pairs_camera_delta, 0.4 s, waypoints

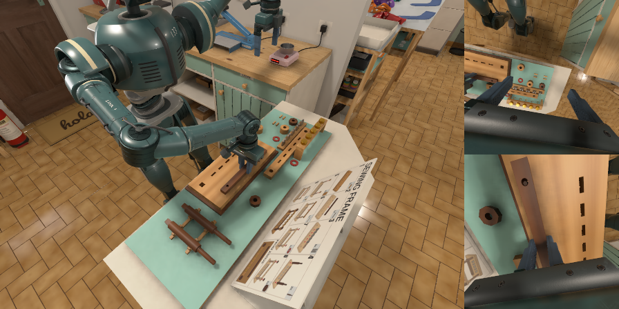R 48 49 828, 2 68 73, -77 -46 44, 21. L 130 -411 878, 2 68 74, 62 -58 52, 110. Base. Camera 712, -2 -68 -74

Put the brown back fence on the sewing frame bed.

R: position x=+0 y=+4 z=+5 rotation rx=+0.1 ry=+0.1 rz=+0.0 grip=-21 | base forward=+0 left=+0 turn_left=+0.0
